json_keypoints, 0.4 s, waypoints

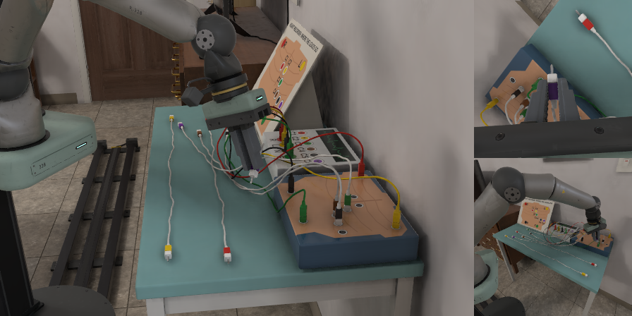R 733 -97 168, 33 -6 -94, -93 16 -34, 11. Base. Camera 1130 -918 567, -42 82 -39, 89 45 -3
{"arm": {"points": [693.7, -89.6, 281.0, 747.8, -99.1, 173.2, 718.9, -94.1, 162.8]}, "base": [0.0, 0.0, 0.000]}

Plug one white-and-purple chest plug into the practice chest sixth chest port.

{"arm": {"points": [755.2, -111.6, 282.4, 819.2, -90.4, 182.6, 804.1, -78.4, 177.5]}, "base": [-0.2, 0.3, 0.001]}
